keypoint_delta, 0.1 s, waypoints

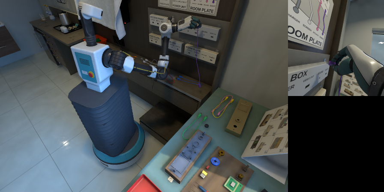R 335 397 1083, 91 42 5, 40 -83 -38, 4, tips 15 36 124, 24 55 126, 6 55 125, -10 43 56, -22 42 51. Base. Camera 1643, -5 68 73, 100 7 0

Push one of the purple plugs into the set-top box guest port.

R500500500502496497499504501t502520492i498490496m499490495r500500500l501499501 B500499500
